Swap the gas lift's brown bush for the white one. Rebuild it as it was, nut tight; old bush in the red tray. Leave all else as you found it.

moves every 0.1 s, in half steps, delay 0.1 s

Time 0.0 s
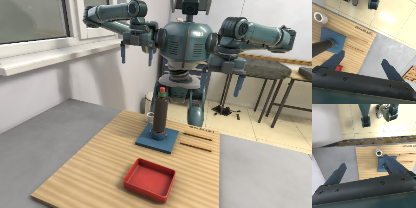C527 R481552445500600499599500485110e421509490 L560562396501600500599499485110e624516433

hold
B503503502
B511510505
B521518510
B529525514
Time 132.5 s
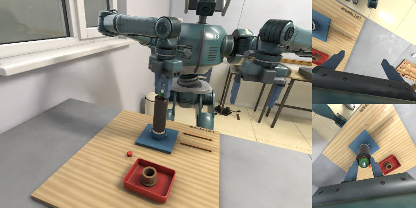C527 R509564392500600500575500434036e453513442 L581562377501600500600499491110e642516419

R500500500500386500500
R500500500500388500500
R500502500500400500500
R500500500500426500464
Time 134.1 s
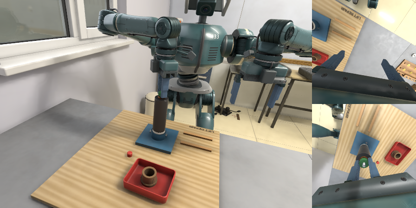C527 R509564392500600500520500402025e453511442 L581562377501600500600499492110e642516419

R500500500500614500500
R500500500501616502500e503482505
R500500500501614502500
R499500498501614502500
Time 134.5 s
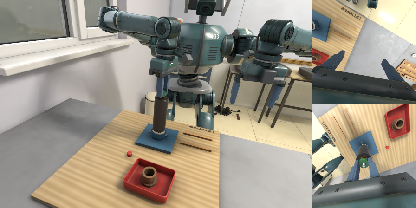C527 R509564392500600500432500426025e454508443 L581562377501600500600499491110e642516419

R499500498501614502500
R499500498498616501500e505482504
R499500498499614503500
R499500498501614502500
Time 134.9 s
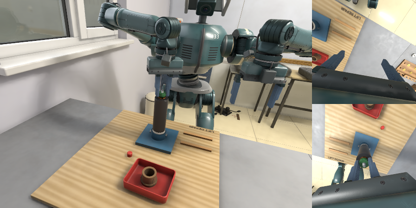C527 R509564392501600500401501490025e454506443 L581562377501600500600499491110e642516419

R499500498501614502500
R497500499501614502500e509478504
R497500499501614502500
R497500499501616502500
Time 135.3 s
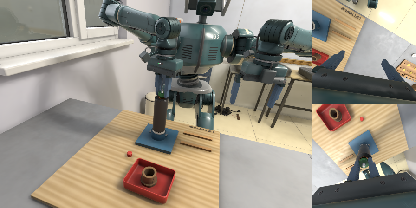C527 R509564392501600500425501566025e455502444 L581562377501600500600499491110e642516419

R497500499501616502500
R497500499501612502500e513476503
R497500499501600502500
R498500501501580502500
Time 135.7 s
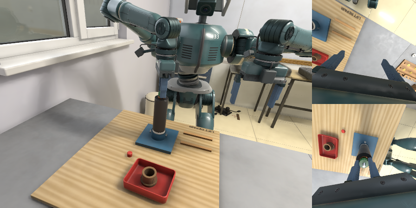C527 R509564392500600499499501600025e457498445 L581562377501600500600499491110e642516419

R498500501503546501500
hold
R498500501500502500500
hold
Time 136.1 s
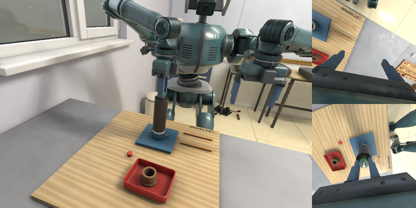C527 R509564392500600500536500593025e458496446 L581562377501600500600499491110e642516419

hold
R498500501500470500511
R498500501500436500500
R500500500500408500500
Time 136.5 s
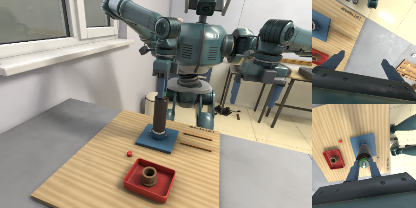C527 R509564392500600500523500597033e458496446 L581562377501600500600499491110e642516419

R502500499500394500500
R500500500500388500500
R500500500500386500500e495516496
R500500500500384500500
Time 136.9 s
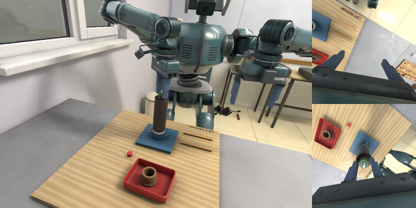C527 R509564392500600500449500586036e456500445 L581562377501600500600499491110e643516419

R500500500500384500500
R500502500500386500500
R500502500500386500500e496512497
R500500500500386500500
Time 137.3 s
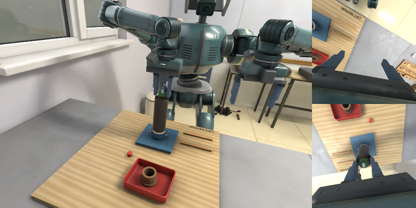C527 R509564392500600500402500519036e455504444 L581562377501600500600499492110e642516419

R500498500500386500500
R500500500500386500500
R499500498500386500500
R500502500502386499500e496512497
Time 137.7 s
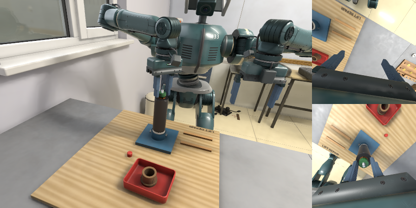C527 R509564392500600500420500440036e454507443 L581562377501600500600499491110e642516419

R500500500502384499500
R500500500499384498500
R500500500499386498500
R500500500500386500500e499508498
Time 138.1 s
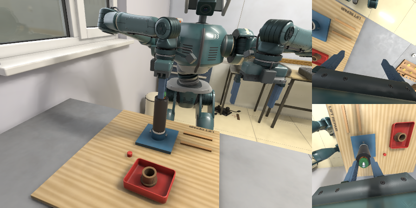C527 R509564392500600500491500400036e453510442 L581562377501600500600499491110e642516419

R500500500500386500500
R500500500500386500500
R500500500500386500500
R500500500500386500500
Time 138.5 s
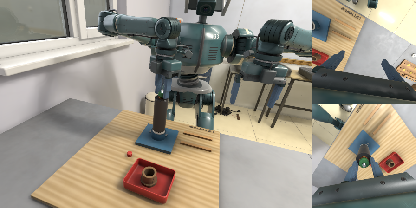C527 R509564392500600500567500426036e453513442 L581562377501600500600499491110e642516419

R500500500500386500500e501506497
R500500500500386500500
R500500500500388500500
R500502500500400500500
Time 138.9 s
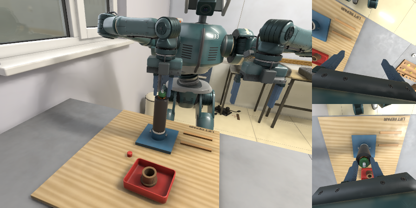C527 R509564392500600500600500500036e452515441 L581562377501600500600499491110e642516419

R500500500500422500464
R500500500500472500500
R500500500500526500500e501492502
R500500500500570500500
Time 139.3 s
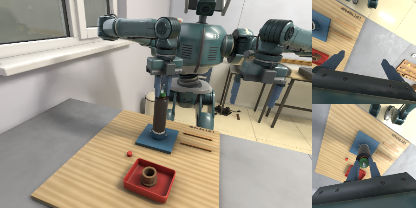C527 R509564392500600500593500538026e452517441 L581562377501600500600499491110e642516419

R500500500500598500500
R500500500501610502500
R500500500501612502500e504486500
R500500500500612500500
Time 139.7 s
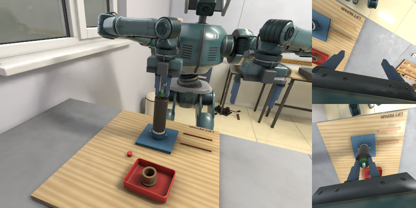C527 R509564392500600500595500469025e452515441 L581562377501600500600499491110e642516419

R498500501500614500500
R498500501500614500500
R500500500500614500500e504484503
R500500500500612500500
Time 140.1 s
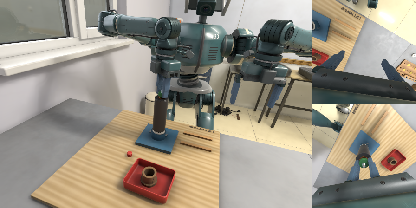C527 R509564392500600500542500409025e453513442 L581562377501600500600499491110e642516419

R500500500500612500500
R500500500500612500500
R500500500500612500500e504484503
R500500500500612500500
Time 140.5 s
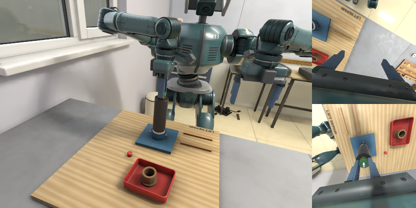C527 R509564392500600500462500407025e453510442 L581562377501600500600499491110e642516419

R500500500501612502500
R498500501501612502500
R500500500500612500500e505482504
R500500500500614500500
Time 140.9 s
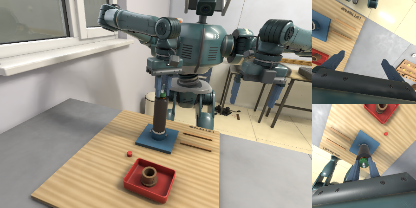C527 R509564392500600500407500464025e454508443 L581562377501600500600499491110e642516419

R500502500500614500500
R500500500500616500500
R498500501500616500500e506480504
R498500501500616500500
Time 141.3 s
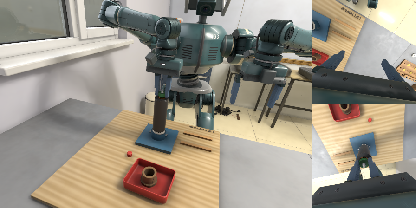C527 R509564392500600500409500542025e455504444 L581562377501600500600499491110e642516419

R498502501500614500500
R497502499501592502500
R497500499501564502500
R500500500500534500500
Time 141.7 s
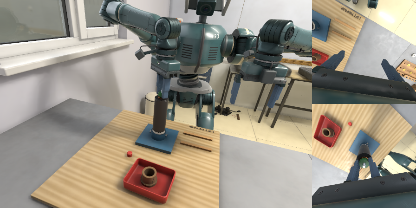C527 R509564392500600500457500590027e456501444 L581562377501600500600499491110e643516419

R500500500500514500500
hold
hold
R500500500500532500500
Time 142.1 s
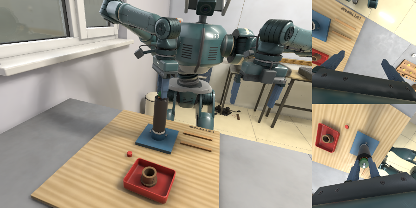C527 R509564392500600500467500594026e456500444 L581562377501600500600499491110e642516419

R500500500500562500500e508486503
R500500500500570500500
R500500500500562500500
R500500500500538500500
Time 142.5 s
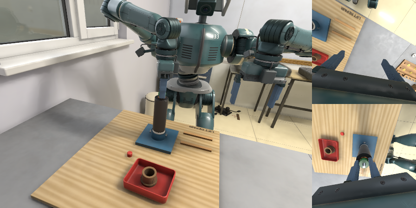C527 R509564392500600500503500600027e457498445 L581562377501600500600499492110e642516419

hold
hold
R500500500500504500510
hold
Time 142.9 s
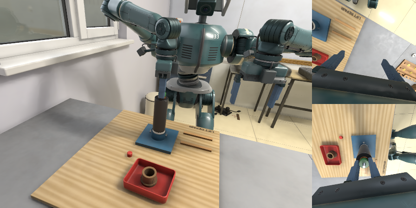C527 R509564392500600500514500599028e457498445 L581562377501600500600499491110e642516419

hold
hold
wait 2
R500500500500480500500
R500500500500456500500
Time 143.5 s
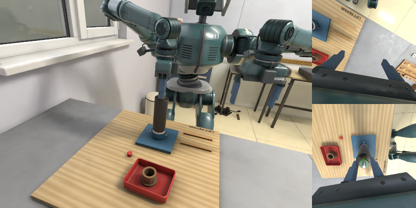C527 R509564392500600500515500599037e457497445 L581562377501600500600499491110e642516419

R500502500502428499500
R500500500502408499500
R500500500500396500500e493512499
R500500500499394498500
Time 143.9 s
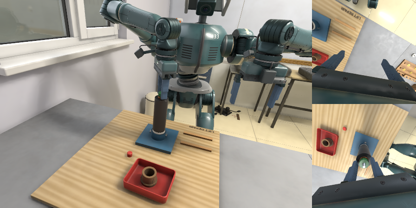C527 R509564392500600500459500591037e456501444 L581562377501600500600499491110e642516419

R500500500499394498500
R499500498500398500500
R500500500500416500500
R500498500500442500500
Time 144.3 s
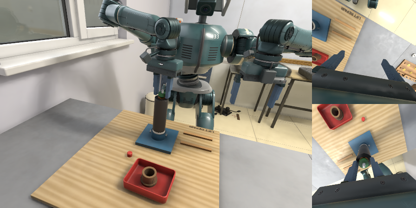C527 R509564392500600500408500539037e455504443 L581562377501600500600499491110e642516419

R500480500500470500500
R500462500500488500505
R499454498500494500500
R495458494500494500500
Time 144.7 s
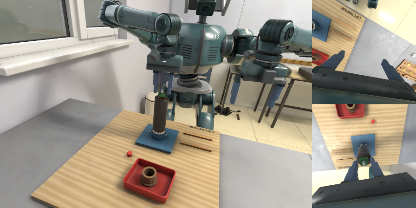C527 R509560392500600500402500520038e455504444 L581562377501600500600499491110e642516419

R480472479500484500500e504490503
R465486462500474500500
R455504451500466500500
R452522450500464500500
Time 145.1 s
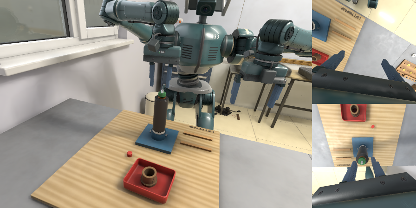C527 R505554387500600500400500508042e455502444 L581562377501600500600499491110e642516419

R453536452498464501500
R458542457498464501500
R464550460500462500500
R466556464500462500500
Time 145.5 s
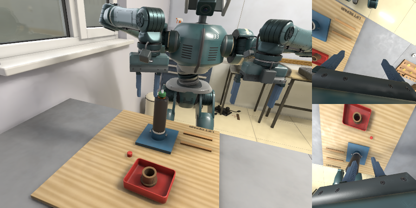C527 R496560377500600500402500482042e456508441 L581562377501600500600499491110e642516419

R470562468500462500500
R472564472498464501500
R477568476498464501500
R481570480498464501500
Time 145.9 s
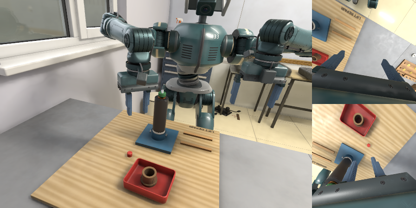C527 R489573370500600501410500456042e457515438 L581562377501600500600499491110e642516419

R486570485500462500500
R486572487500462500500
R490574489500464500500
R495574494500464500500
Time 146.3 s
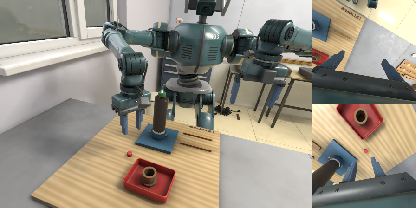C527 R486588366500600500426500433042e458523436 L581562377501600500600499491110e642516419

R495566496500468500500
R496554497499472498500e506522495
R499538498497482499500
R500522500498490501500
